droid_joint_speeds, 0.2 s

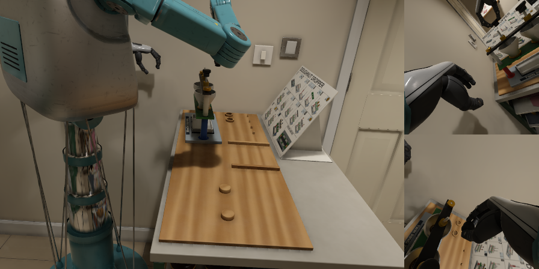R joints 60 31 -53 97 50 -77 22, 533 -115 295, 0 0 -100, 87 49 0, 23, tips 15 26 125, 21 64 126, 4 65 125. L joints 4 43 -25 126 20 -44 23, 438 181 212, 38 -17 -91, -82 39 -42, 39, tips 15 -20 125, 21 -73 126, 4 -74 125. Torso joints 489. Base. Camera -442 -932 532, 68 61 -41, 69 -72 7

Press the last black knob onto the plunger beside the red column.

[0.06, -0.29, -0.11, 0.23, -0.22, -0.28, 0.42, 0.91, 0.000, 0.000, 0.000, 0.000, 0.000, 0.000, 0.000, 0.000, 0.000, 0.00, 0.00, 0.00, 0.00, 0.00, 0.00, 0.00, 0.59, 0.000, 0.000, 0.000, 0.000, 0.000, 0.000, 0.000, 0.000, 0.000, 0.000, 0.000, 0.000, 0.00]
